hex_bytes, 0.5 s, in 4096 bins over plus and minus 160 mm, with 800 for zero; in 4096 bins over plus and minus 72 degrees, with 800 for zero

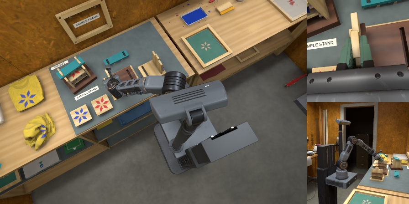R -300 1011 526, -39 60 70, 87 1 49, 12. Base. Camera 1168, -3 94 34, 100 3 0

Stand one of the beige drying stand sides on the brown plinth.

7C5808824800800800B98800800800
